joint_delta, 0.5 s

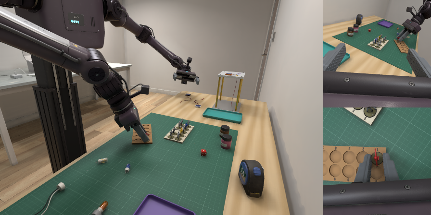R joints 72 48 -110 108 -29 -25 -84, 465 -91 25, 36 34 -87, 62 -78 -4, 20. L joints 2 73 -35 78 -12 70 -129, 460 343 141, 39 -92 -7, -91 -40 15, 110. Torso joints 775. Camera 748 -544 326, -41 84 -35, 90 44 2

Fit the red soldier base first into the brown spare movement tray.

R523512509527467500524541 L499500501500500500500500
